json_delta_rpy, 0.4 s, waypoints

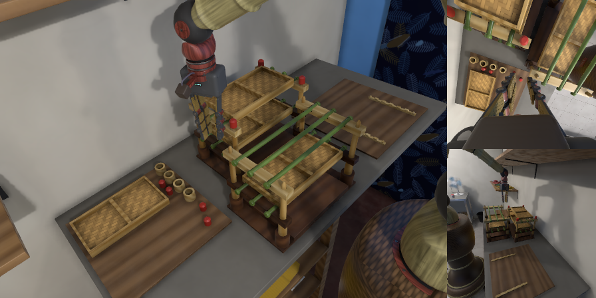R 569 138 289, -1 -1 -100, -92 -38 1, 26. Base. Camera 25 516 811, 60 -44 -67, -66 -74 -10

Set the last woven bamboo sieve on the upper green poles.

{"arm": {"position": {"x": 76.5, "y": 105.7, "z": -65.9}, "rotation": {"roll": 0.5, "pitch": -0.5, "yaw": 26.6}}, "base": {"forward": -0.1, "left": 0.0, "turn_left": 0.0}}
